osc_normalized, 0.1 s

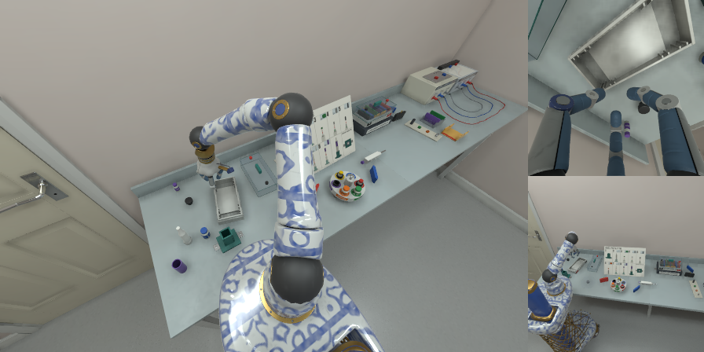R 559 29 917, 10 1 -99, -19 98 -1, 37, tips 0 -26 146, 23 13 147, -23 13 146. Base. Camera 5 112 1596, 53 -32 -78, -52 -86 0

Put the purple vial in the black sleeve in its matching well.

[0.085, 0.116, 0.006, -0.001, -0.007, 0.044, 0.48, 0.000, 0.000, 0.000, 0.000, 0.000, 0.000, 0.000, 0.000, 0.000, 0.000, 0.000, 0.000]
